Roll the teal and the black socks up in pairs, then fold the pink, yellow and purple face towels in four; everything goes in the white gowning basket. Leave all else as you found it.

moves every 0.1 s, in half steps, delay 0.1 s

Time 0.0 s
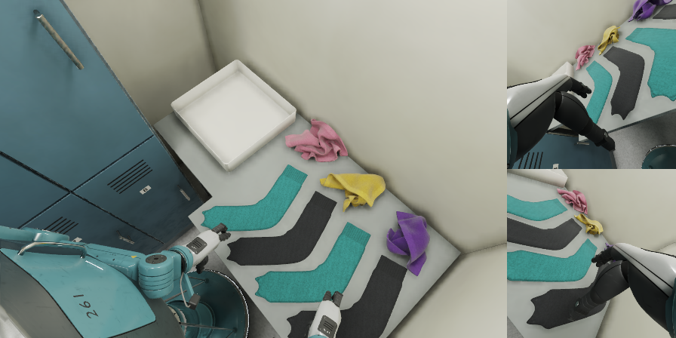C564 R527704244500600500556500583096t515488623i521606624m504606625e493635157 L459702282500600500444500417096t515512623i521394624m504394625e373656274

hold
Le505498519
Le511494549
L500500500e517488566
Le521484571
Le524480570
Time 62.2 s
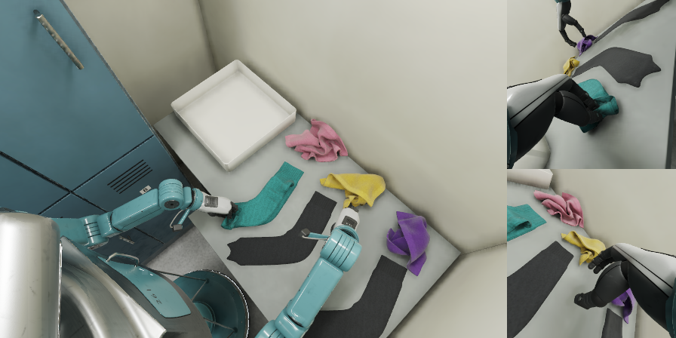C564 R548714301500600500556500583059t515509624i521584625m504584625e500698227 L462734317516599500401516495002t515465626i522449626m504448626e365705295

L478494499500500511500
L483492499500500515500
L491490500499500517500
L500488500498500519500
L506486501499500522500e534490532
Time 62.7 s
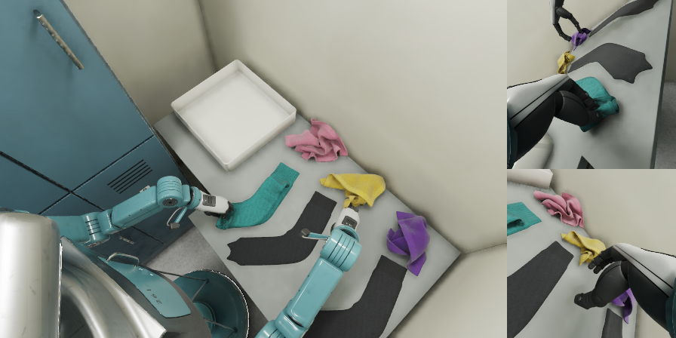C564 R548714301500600500556500583059t515509624i521584625m504584625e500698227 L458732317504600500400504495002t515465626i521449626m504448626e366705297

L511486500499500522500e536484547
L511486500499500522500e537480551
L512488499497500521500e539478550
L513488499497500521500e542474549
L514490502498500523500e543470545
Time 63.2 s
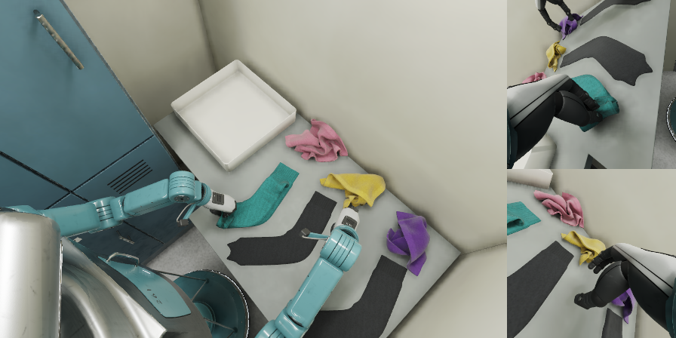C564 R548714301500600500556500583059t515509624i521584625m504584625e500698227 L460729317485599499401485495002t515466626i521450626m504448625e375701308

L514492502498500523500e545468542
L514496502499500522500e545468537
L515498500497500521500e544468535
L517498501497500521500e545464531
L517498501499500522500e548462525
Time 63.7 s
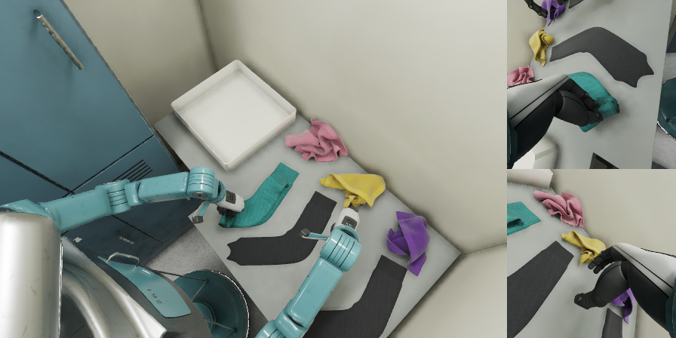C564 R548714301500600500556500583059t515509624i521584625m504584625e500698227 L463727317465594498407465495002t515466626i521450626m504448625e387692318

L517498501499500522500e549462522
L518500499497500521500e549460517
L519500502497500521500e551460514
L519500502499500522500
L517502501499500522500
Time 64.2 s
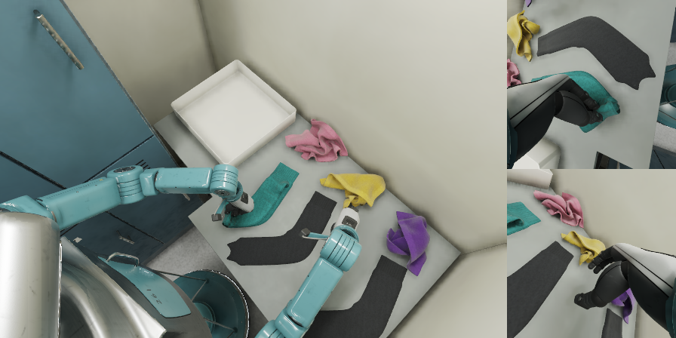C564 R548714301500600500556500583059t515509624i521584625m504584625e500698227 L467727317446584497416446496002t515466626i521450626m504449625e400682324

L517502501499500522500e552466490
L517504501497500521500e553458493
L517506501497502521500e555456489
L517510501499502522500e559458480
L517512501499500522500e562458468
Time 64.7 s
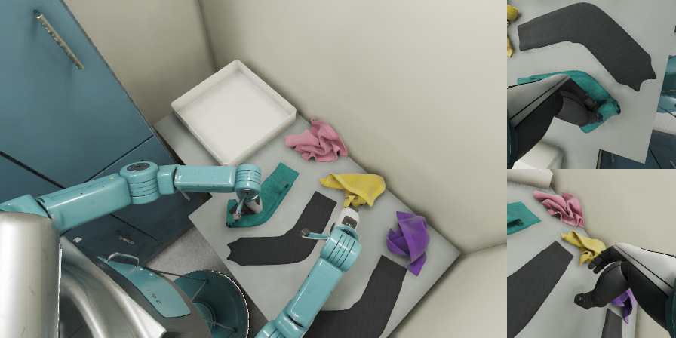C564 R548714301500600500556500583059t515509624i521584625m504584625e500698227 L471728317430572496428430497001t515466626i521450626m504449625e415672321

L515514500500500520500e563460456
L513512501499500517500e558462447
L507510499499500513500e550466450
L504506500501500507500e537470460
L503502503501500503500e520482474
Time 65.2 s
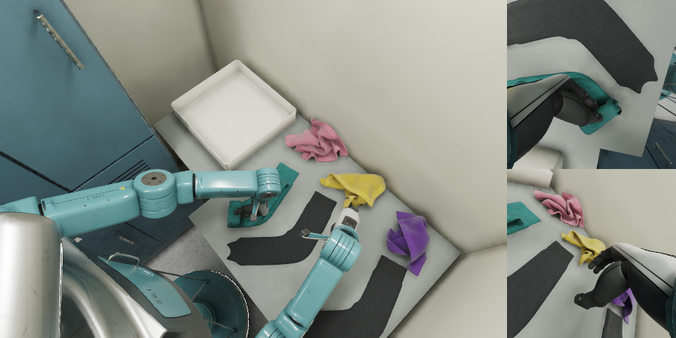C564 R548714301500600500556500583059t515509624i521584625m504584625e500698227 L474730317420560496440420498001t515466626i521450625m504449625e430662309

hold
hold
hold
hold
L502502501501498498500
L504504502500498496500
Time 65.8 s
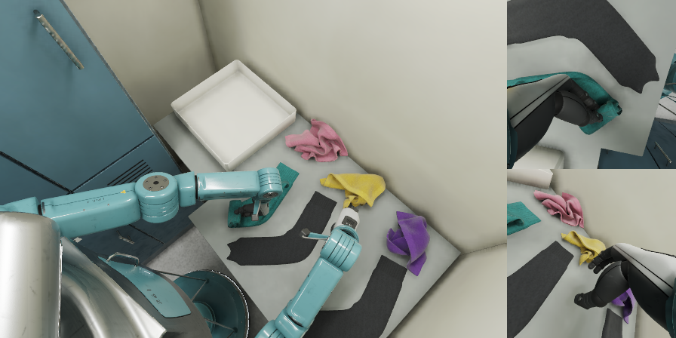C564 R548714301500600500556500583059t515509624i521584625m504584625e500698227 L474730318420559496441419497001t515466626i521450625m504449625e433660306

L503506499501500494500
L500504500501500494500
L500502500
hold
hold
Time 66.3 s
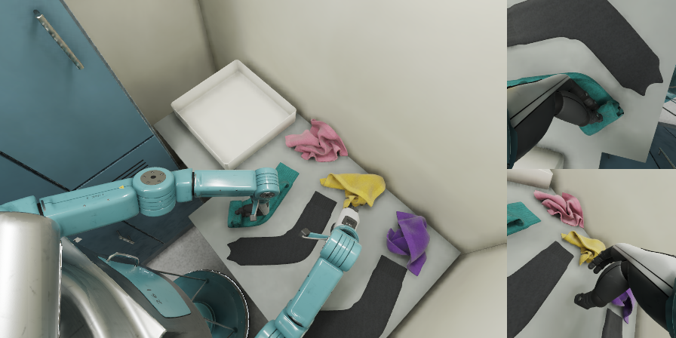C564 R548714301500600500556500583059t515509624i521584625m504584625e500698227 L475731318422563496437422497001t515466626i521450625m504449625e430662310

hold
L502500501501500498500t504465485i497520490
L504498502t503474489i498512494m500504497
L504496502501500498500t501491496i500495500m500494500
Lt500504498i500487500m500488500
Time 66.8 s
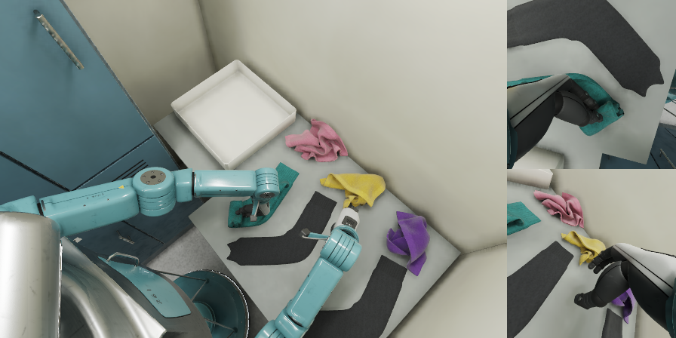C564 R548714301500600500556500583059t515509624i521584625m504584625e500698227 L475731318423563496437423496002t515466626i521450626m504449625e430662310

L502498501499502497500t501507499i501485500m500487500
L503496499t500510500i501488499m500490500
L504496500501500498500t500505501i500495500m500496501
L504496500502500496500i500501500
Lt500499500i500502500m500501500
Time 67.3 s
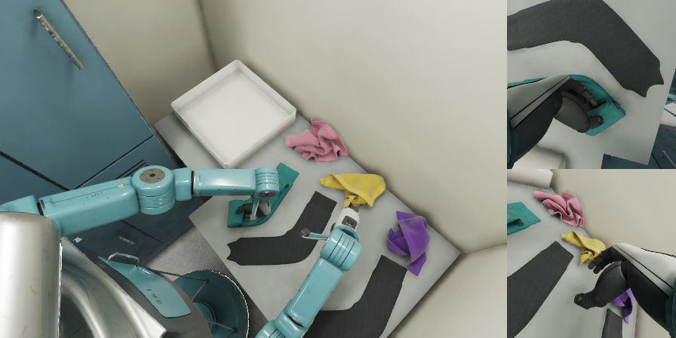C564 R548714301500600500556500583059t515509624i521584625m504584625e500698227 L476730318424565496435424497024t515472624i521433625m504434625e429662311

hold
hold
hold
hold
L504500500499500497500
L509500500501500494500
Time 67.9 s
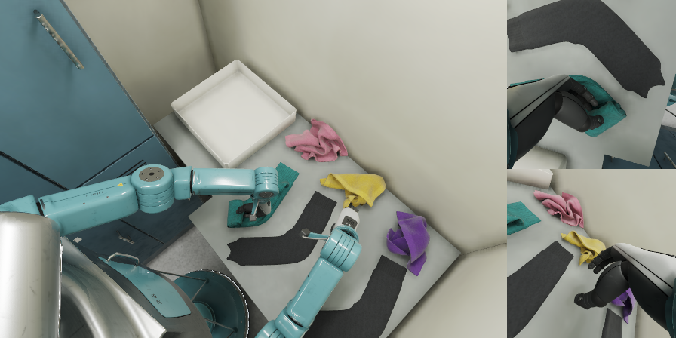C564 R548714301500600500556500583059t515509624i521584625m504584625e500698227 L476730318425566497434425497022t515471624i521435625m504434625e428662313

L515498500500500489500e494496515
L519496502500500485500e488494523
L521490503500500480500
L519486502502500477500
L517480501500500474500e465498544
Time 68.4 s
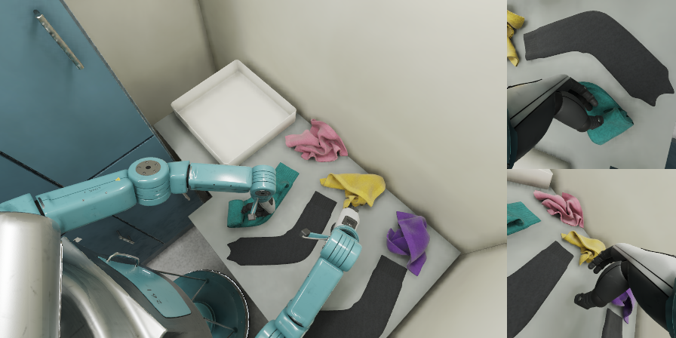C564 R548714301500600500556500583059t515509624i521584625m504584625e500698227 L481729318434575497425434497022t515471624i521435625m504434625e426661317

L511474500500500474500e463490549
L504470500501498478500e465490546
L498472499501500483500
L496474500499500487500
L494476499500500489500
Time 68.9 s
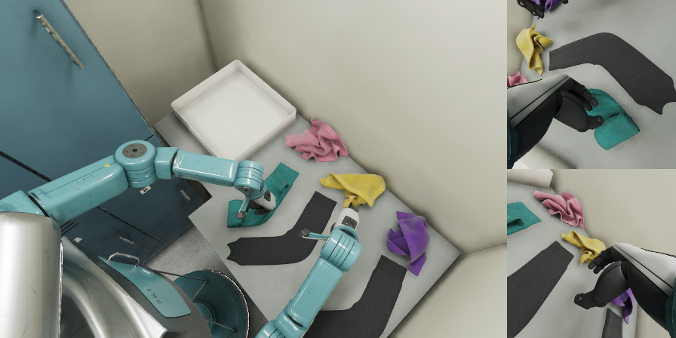C564 R548714301500600500556500583059t515509624i521584625m504584625e500698227 L484722318451587498413451496022t515471624i521435625m504434625e416660328

L494482499500500491500
L496486500501500494500
hold
hold
hold
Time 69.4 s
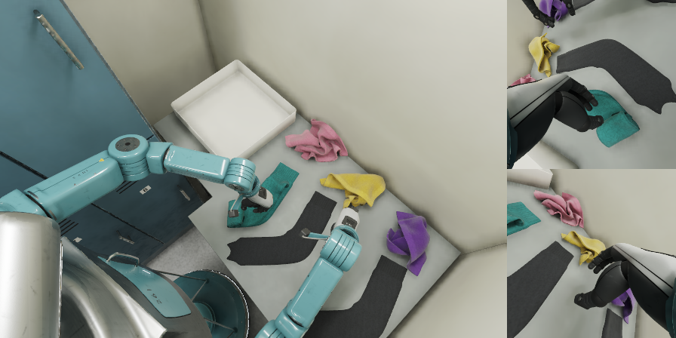C564 R548714301500600500556500583059t515509624i521584625m504584625e500698227 L483719318456590498410456496022t515471624i521435625m504434625e412660333

L501500498498500499500
L500502491497502497500
L501506478493508495500e492520494
L503510464490512489500e487536490
L503510453488514484500e478550486
L502510451485516480500e471562481
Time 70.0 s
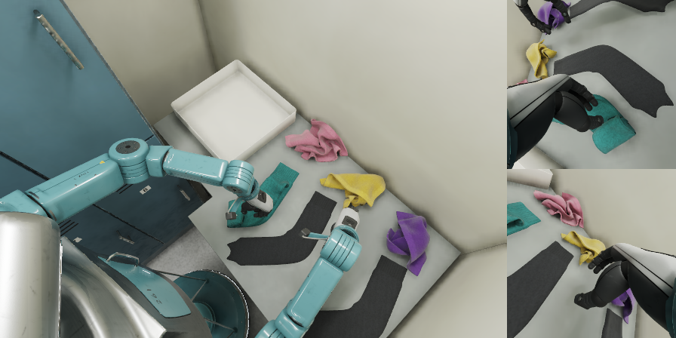C564 R548714301500600500556500583059t515509624i521584625m504584625e500698227 L483720313460591496408460502022t515471624i521435625m504434625e410664332

L502506451483516475500e465572471
L501502457485514469500e456578465
L496498470488510467500e448580460
L489498486491504466500e440578452
L481498503495498467500e436574446
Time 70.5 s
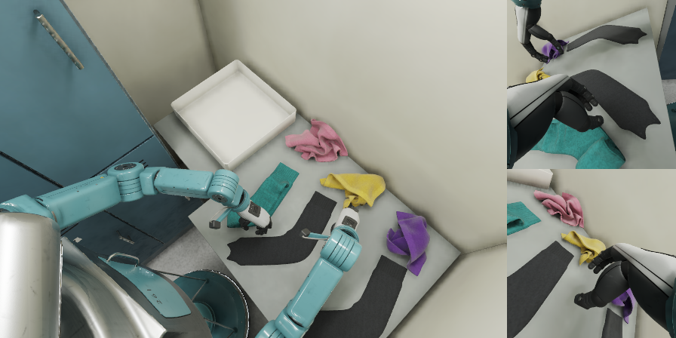C564 R548714301500600500556500583059t515509624i521584625m504584625e500698227 L484721302482598487403485518022t515471624i521435625m504434625e400683324

L471502520500494470500e434566442
L463506534505488474500e433558440
L457508544510486478500e434548441
L449512546513484486500e441538446
L448514543513484490500e447528451
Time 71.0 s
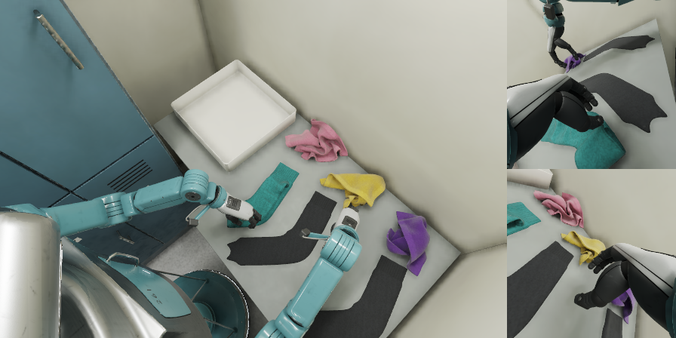C564 R548714301500600500556500583059t515509624i521584625m504584625e500698227 L477722308510599488401511512022t515471624i521435625m504434625e382699309

L453514538513486495500e457520459
L460510531510490498500e468512468
L474506519507494499500e480508480
L488504508e491504490
hold
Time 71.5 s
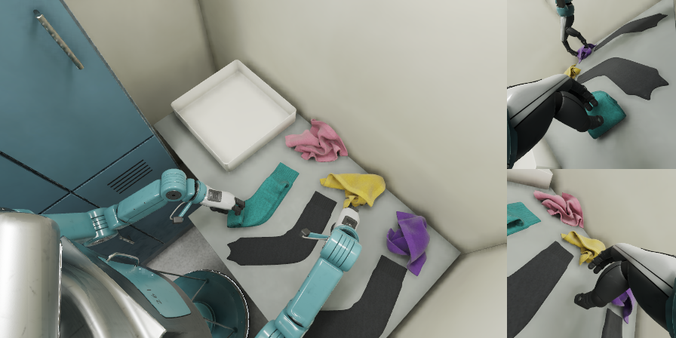C564 R548714301500600500556500583059t515509624i521584625m504584625e500698227 L466725317516599499401516502022t515471624i521435625m504434625e371704299

hold
Lt500501500i500499500m500499500
L502504501t500506500i500494500m500495500e495498507
L500508500499500497500e490496509
L500514500500500496500e484498502
L498520499501500494500
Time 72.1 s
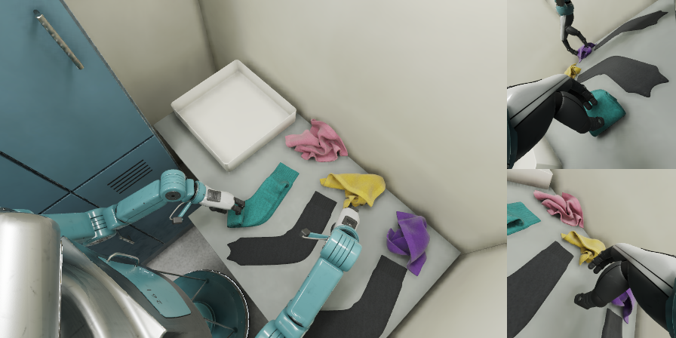C564 R548714301500600500556500583059t515509624i521584625m504584625e500698227 L466726318516599500401516502030t515476624i521430625m504431625e370704300

L499524497500500491500
L500526500500500491500
L499524502501500494500
L499520502501500494500
L498516499
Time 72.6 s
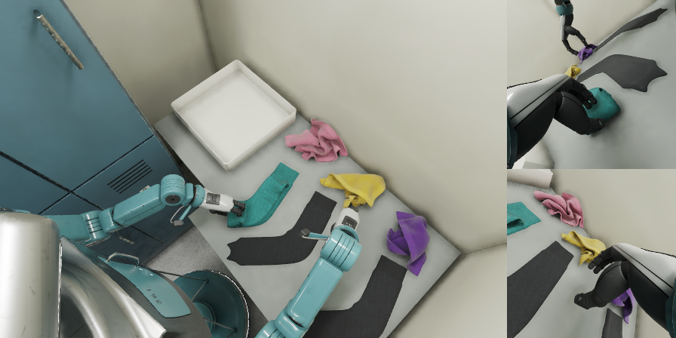C564 R548714301500600500556500583059t515509624i521584625m504584625e500698227 L466732318523597500403523502033t515477624i521429625m504429625e366704298

L498512499500500496500
hold
hold
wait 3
L502502501
hold
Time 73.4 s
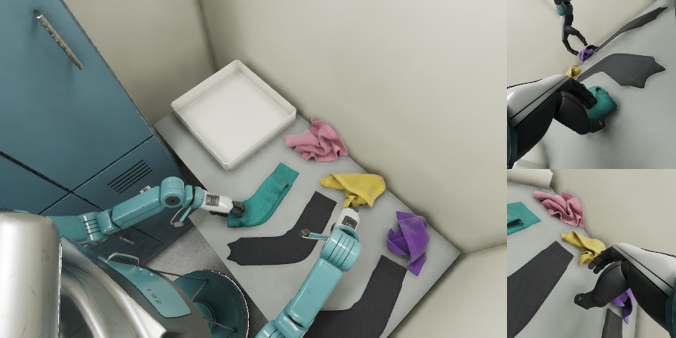C564 R548714301500600500556500583059t515509624i521584625m504584625e500698227 L466734318526597499403526502033t515477624i521429625m504429625e364705297

Li499501500m500499500
hold
hold
L500502500
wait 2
Li501500500m500501500
hold
Lt500496500i500504500m500504500
L501502498i500505500m500505500
Lt500496500i500505500m500505500
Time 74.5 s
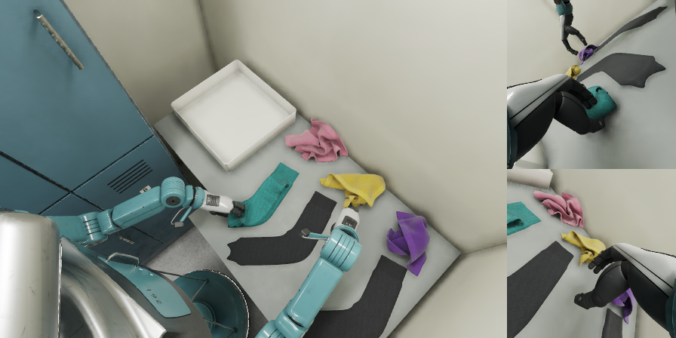C564 R548714301500600500556500583059t515509624i521584625m504584625e500698227 L466734318526597499403526502031t515477624i521430625m504430625e364705297

Lt500496500i500505500m500505500
L500502500t500496500i500505500m500505500
Lt500496500i500506500m500505500
Lt500496500i500506500m500505500
Lt500496500i500507500m500506500
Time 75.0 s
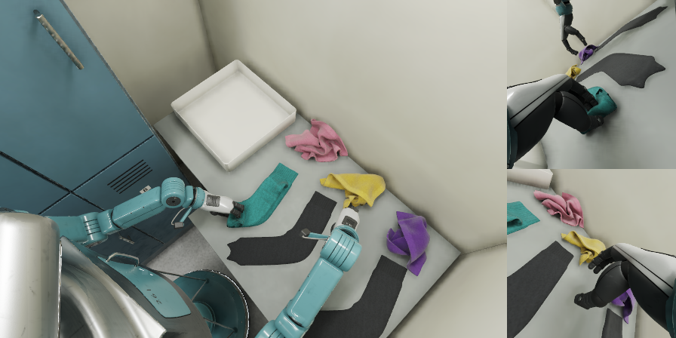C564 R548714301500600500556500583059t515509624i521584625m504584625e500698227 L466735317526597499403526502019t515471624i521437626m504437626e364705297

Lt500495500i500507499m500506499
Lt500494500i500508499m500507499
Lt500493499i500508499m500507499
Lt500492499
Lt501493498i499506498m500503498
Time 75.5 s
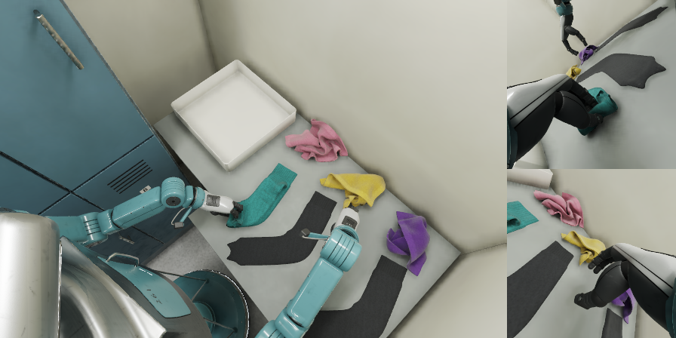C564 R548714301500600500556500583059t515509624i521584625m504584625e500698227 L466734317526597500404526502011t515468625i522443627m504443626e364705297

Lt502482494i499513495m500507497
Lt503472489i498519492m501510495
Lt504468487i498522490m501512495
L499502502t504469487
hold
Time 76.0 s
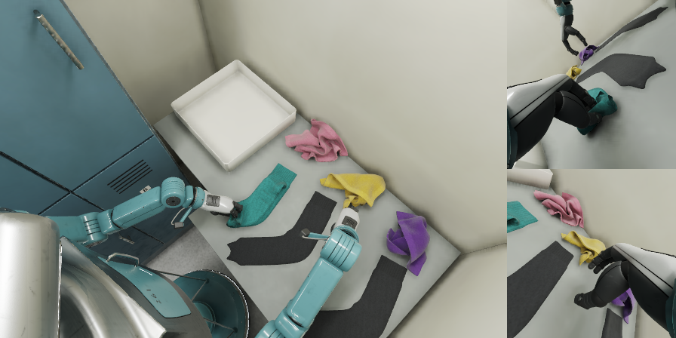C564 R548714301500600500556500583059t515509624i521584625m504584625e500698227 L466734317526597499404526502005t514465625i520445626m504444626e364705297

L500504500
hold
L500504500
hold
hold
hold
L502502501
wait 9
L496502500499500502500
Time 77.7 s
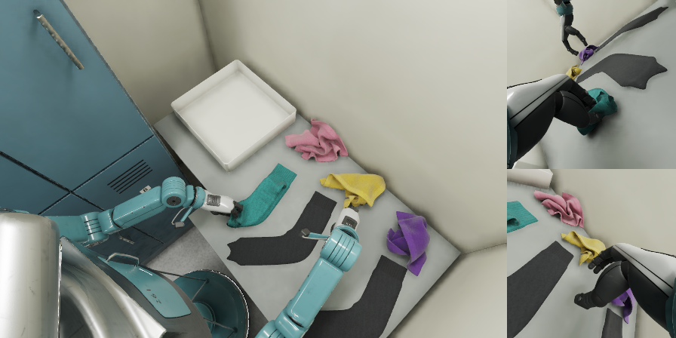C564 R548714301500600500556500583059t515509624i521584625m504584625e500698227 L467734318526597499403526502005t514465625i520446626m504445626e365705297

L489500500500500504500
L480500500501500507500
L474498500500500509500
L474496500500500511500
L478494499501498513500
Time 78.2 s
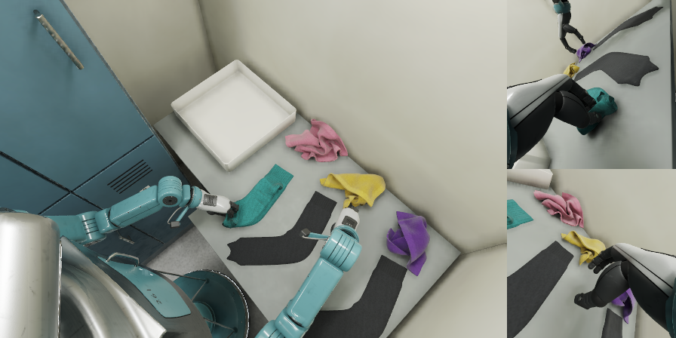C564 R548714301500600500556500583059t515509624i521584625m504584625e500698227 L462733317521598500402521502005t514465625i520446626m504445626e363704297

L487492499500498515500
L496490498499496517500i499521490
L504490502498494519500
L506488501498494519500
L508488501499492522500t504469486e539494526
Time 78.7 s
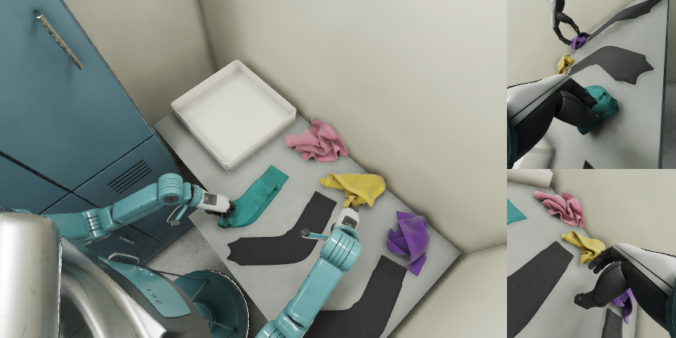C564 R548714301500600500556500583059t515509624i521584625m504584625e500698227 L460731317506600500400506499005t515466625i522446626m504445626e366704299

L510488502499492522500e538486538
L513488501499492522500e537480545
L513488501497492521500e538478543
L512490503497492521500e539476541
L514492504498494519500e540474539
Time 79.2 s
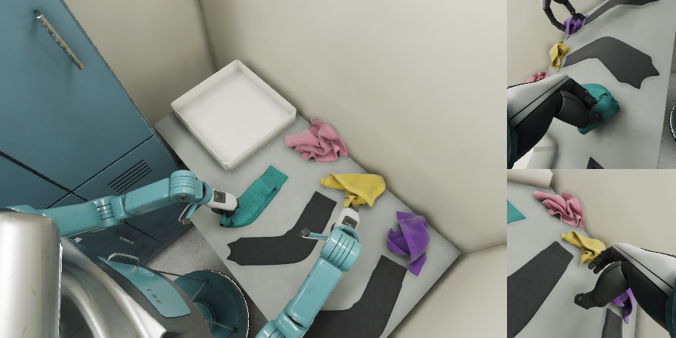C564 R548714301500600500556500583059t515509624i521584625m504584625e500698227 L462728318486599498401486491005t515466625i522447626m504445626e376700308

L514496502498494519500e540472537
L513498501497492521500e541470536
L514498504497492521500i497520491e543468532
L515498505496492520500e543468527
L515498505496492520500e543466526
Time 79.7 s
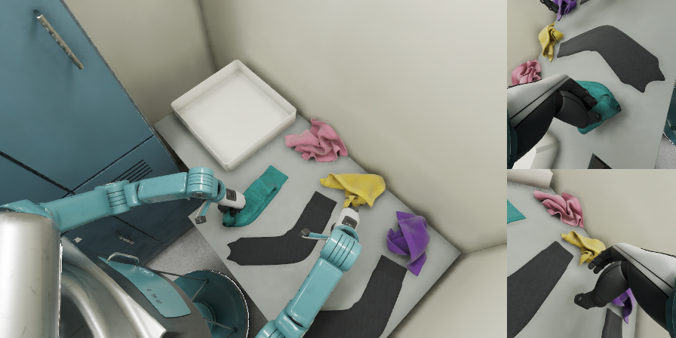C564 R548714301500600500556500583059t515509624i521584625m504584625e500698227 L465727318468595495406468485004t514466625i522447626m504445626e387693318

L515498505496492520500t505468486e544464524
L518498504496492520500i498520490m500511494e546462520
L518500504496490520500e546464516
L518500504496490520500e548468506
L517500505496492520500
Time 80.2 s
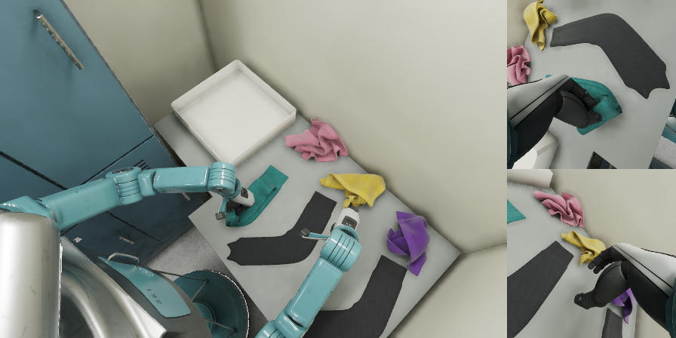C564 R548715301500600500556500583059t515509624i521584625m504584625e500698227 L469727319452587488416450480004t513466625i521448626m503446625e399683324

L517500505494492519500i498520491
L515504505494492519500m502510495e547468492
L515506505494494519500e548462495
L517508505494494519500e552458492
L516510503494492519500m500511495e555456485
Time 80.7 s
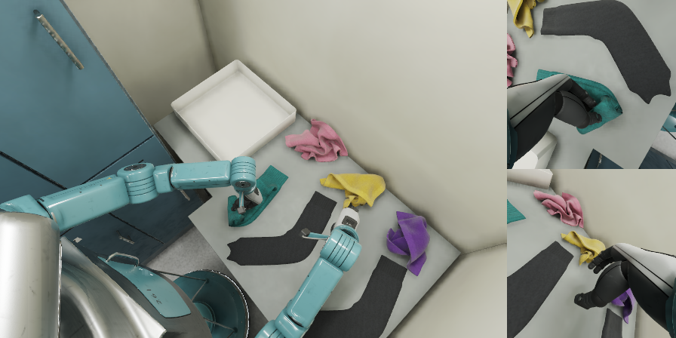C564 R548714301500600500556500583059t515509624i521584625m504584625e500698227 L472727320438576480428434478004t513466625i520448626m505446625e412675322

L515512505494492519500e560452474
L515514505495494517500e566450459
L512512503495496515500e567450447
L503510497497498512500t505467486e557454451
L500506500499496506500e541464457
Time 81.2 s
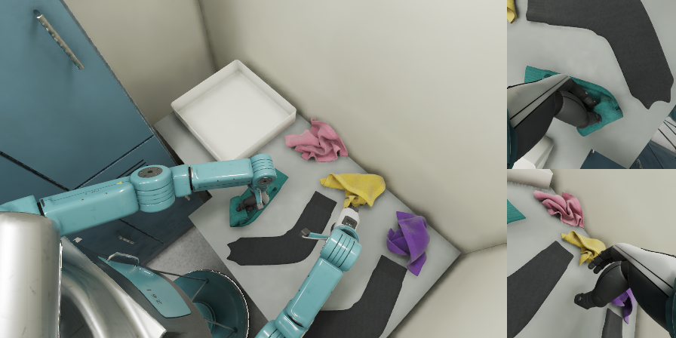C564 R548714301500600500556500583059t515509624i521584625m504584625e500698227 L476730320428563472441422478004t513466625i520448626m503446625e428662313

L500500509
L502498505i499520490
hold
hold
hold
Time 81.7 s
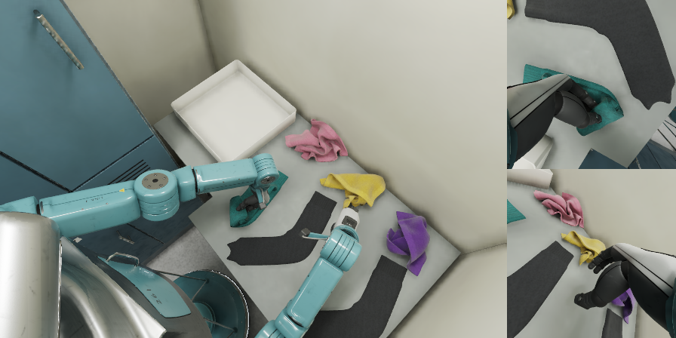C564 R548714301500600500556500583059t515509624i521584625m504584625e500698227 L476730321427562471442422477004t513467625i520449626m503446625e434657306

hold
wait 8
Le497502507
L502502501501500498500
L501504503502498496500
L502504501501498494500
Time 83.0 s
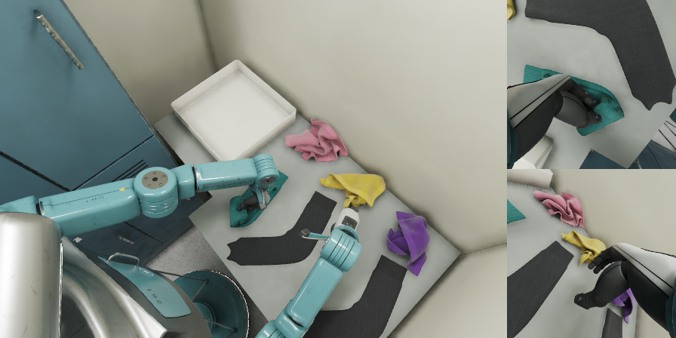C564 R548714301500600500556500583059t515509624i521584625m504584625e500698227 L476730321428563472442422477004t513467625i520449626m503446625e433657308

L502504501501500494500
L502502501502500496500
L500500500
hold
hold
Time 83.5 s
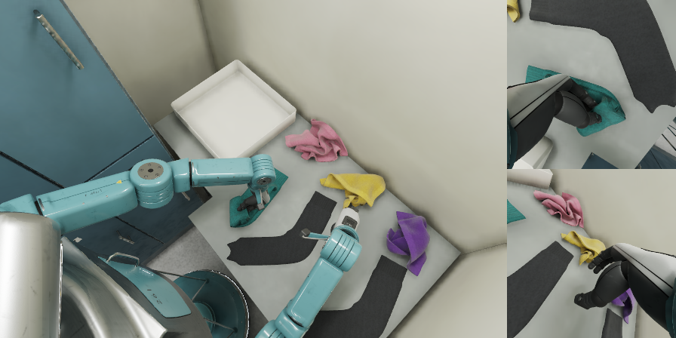C564 R548714301500600500556500583059t515509624i521584625m504584625e500698227 L476731321430566472439425475004t513467625i520448626m503446625e428659315

hold
L502498501
L502498501501500498500t505472489i499515493m502507496
L504496502t504487495i500501498m501498498
L504496502501500498500t503502499i502487501m501490500
L504496500501500498500t503507499i502488499m500489500
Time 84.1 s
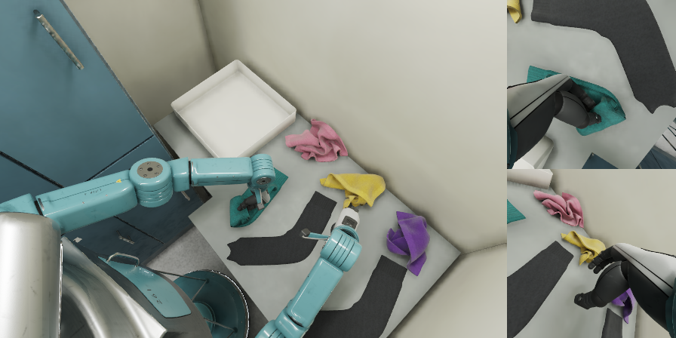C564 R548714301500600500556500583059t515509624i521584625m504584625e500698227 L477730321431566472439425475005t512466625i518447626m504445625e428659315

L502496501501500498500t502509500i502488499m500490500
L501496503501500498500i501494499m500495500
L504498502501500498500t500502500i501498500m500499500
hold
Lt500495500i499500500
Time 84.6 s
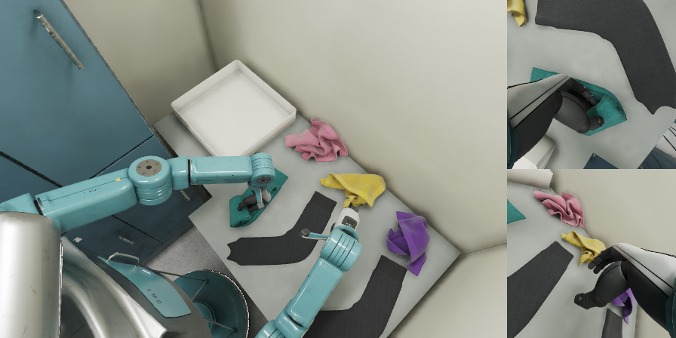C564 R548714301500600500556500583059t515509624i521584625m504584625e500698227 L478730321432568473437426475026t515474624i521433625m504433625e428659316

Lt501490498i499503499m500502499
Lt501485497i500506499m500503499
Li500506499m500503499
Lt500495499
L502500501501500498500t500501500i500500501m500501500
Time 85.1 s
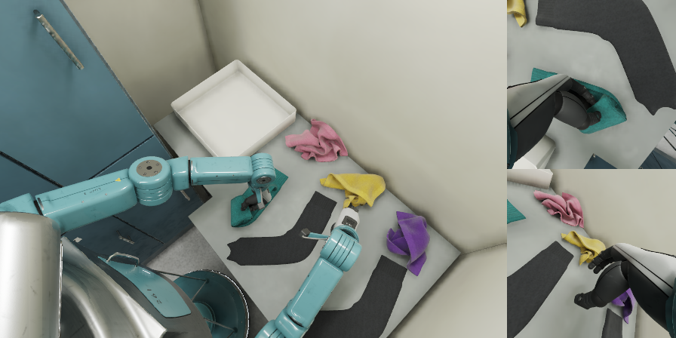C564 R548714301500600500556500583059t515509624i521584625m504584625e500698227 L478730321432568473437426475009t516461622i521438624m504435624e428659316

L505498504502500495500t499503501i500499501
L508498506503500493500t499504502i500498501m500500501
L515496506503500488500
L518494508505500483500
L520490509509500480500m500501500
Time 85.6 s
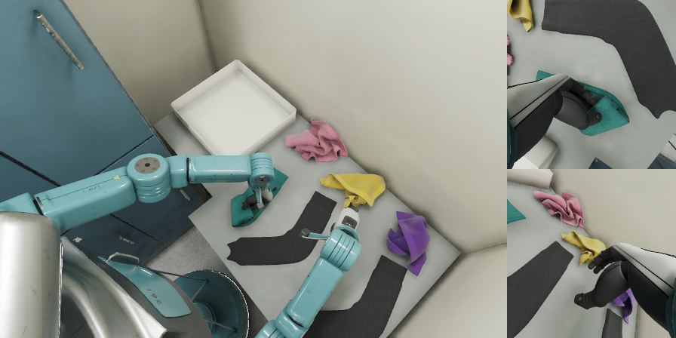C564 R548714301500600500556500583059t515509624i521584625m504584625e500698227 L480729322436572474433431473014t515465624i521436625m504436625e426659319

L516486507510500478500
L513478506508500477500t500507500i500498500m500498500e464506537
L509474504506500481500
L504482502505500489500
hold
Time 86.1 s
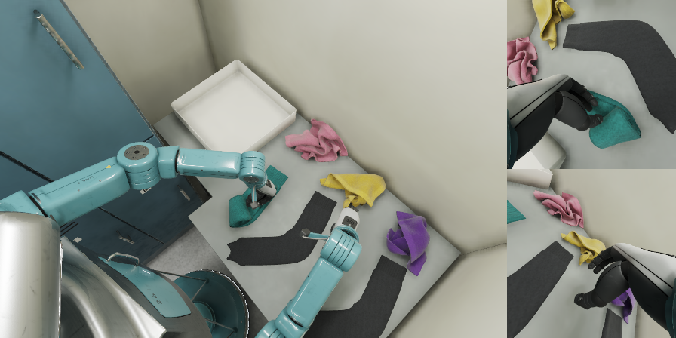C564 R548714301500600500556500583059t515509624i521584625m504584625e500698227 L485725324451585480421447469020t515470624i521435625m504435625e418660327

hold
L500500500500500500500
hold
hold
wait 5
L500490500502500496500
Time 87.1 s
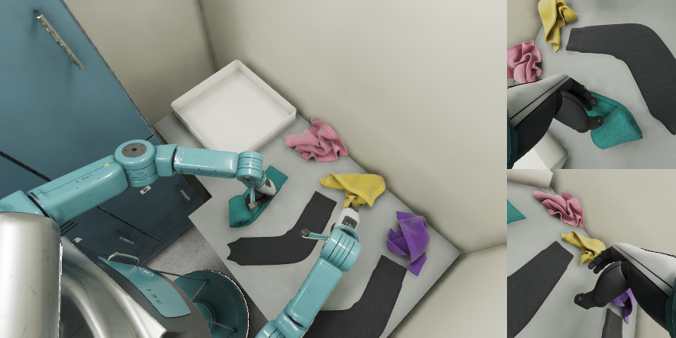C564 R548714301500600500556500583059t515509624i521584625m504584625e500698227 L485724325452586481420449468023t515472624i521434625m504434625e417659329

L498480499504502491500
L498476499505502489500
L498478499502502490500
L500486500501502494500
L500494500
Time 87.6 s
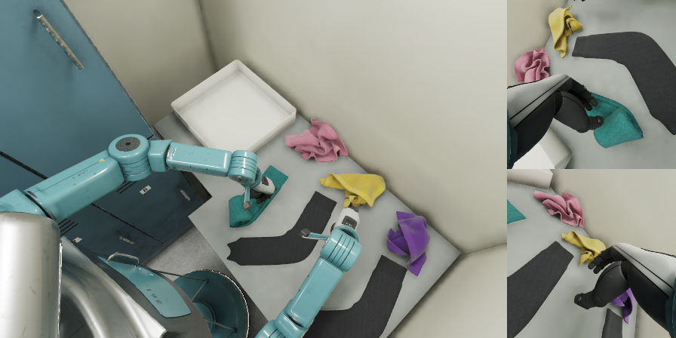C564 R548714301500600500556500583059t515509624i521584625m504584625e500698227 L485719324459590484416456468023t515472624i521434625m504434625e412659332

hold
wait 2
L500502496
L500508485497506497500
L502514470495512491500e489528495
L503518458492516488500e481546487
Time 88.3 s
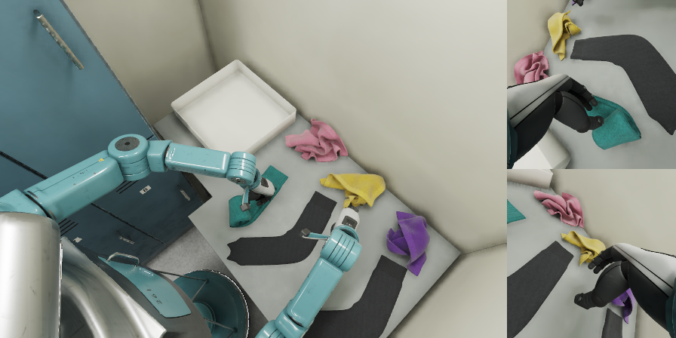C564 R548714301500600500556500583059t515509624i521584625m504584625e500698227 L485720322460590484414457471023t515472624i521434625m504434625e412659333

L504518447490518483500e475558482
L502518442488520477500e468566477
L500514441488522473500e460574472
L499508447490518469500e453580464
L495502461495514467500e447582457
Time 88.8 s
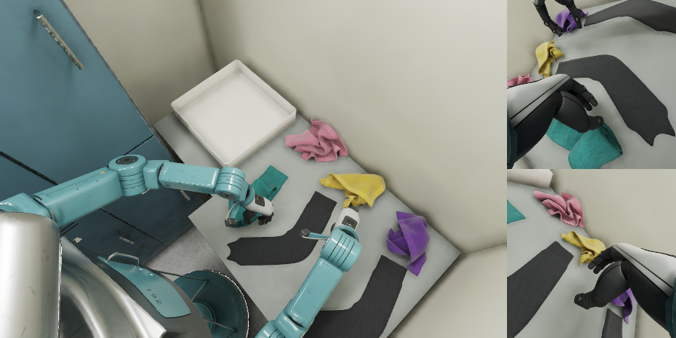C564 R548714301500600500556500583059t515509624i521584625m504584625e500698227 L486724308475595481404473491023t515472624i521434625m504434625e404675328

L489498475500508465500e440580447
L482496492503502464500e434574442
L472498509507496468500e431564439
L463498525512492473500e433556438
L456500535514490478500e435546439
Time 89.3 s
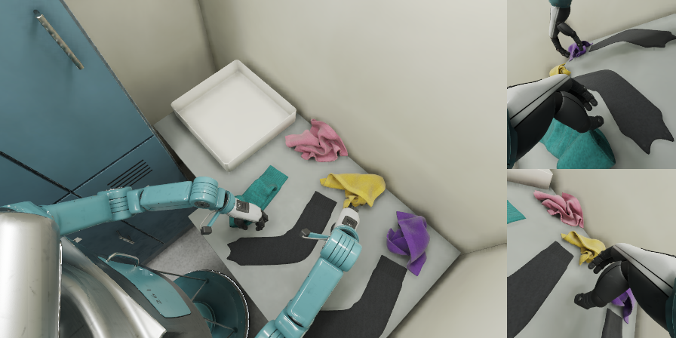C564 R548714301500600500556500583059t515509624i521584625m504584625e500698227 L482724305505599484400504494023t515472624i521434625m504434625e388695314

L450502539516488483500e441538441
L450504539517486490500e447528446
L452504536516488494500e454518456
L461502529513490495500e464512467
L471502520510492498500e476508476
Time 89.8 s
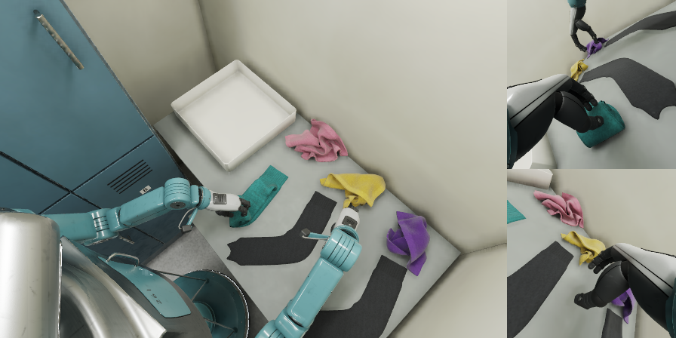C564 R548714301500600500556500583059t515509624i521584625m504584625e500698227 L470724316518598499403518485023t515472624i521434625m504434625e372704300

L484502511e489504486
hold
hold
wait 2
L501504498501500498500t500505500i500495500m500495500e495500507
L500508500t500506500i500494500m500494500e489498510
